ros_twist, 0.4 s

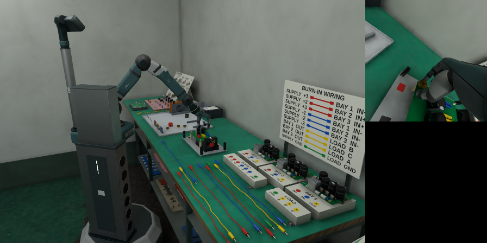R 337 -511 879, 0 0 -100, 45 -89 0, 18, tips 15 24 124, 15 70 125, 6 44 73. Base. Camera -1328 -917 1527, 90 30 -33, 31 -95 -3

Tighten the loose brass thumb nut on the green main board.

twist: {linear: {x: 0.026, y: -0.014, z: 0.004}, angular: {x: 0.00, y: 0.00, z: 0.03}}
gripper: {position: 0.018}
thumb: {thumb_x: 0.000, thumb_y: 0.000, thumb_z: 0.000}
index: {index_x: 0.000, index_y: 0.000, index_z: 0.000}
middle: {middle_x: 0.000, middle_y: 0.000, middle_z: 0.000}
cmd_vel: {linear: {x: 0.000, y: 0.000}, angular: {z: 0.000}}
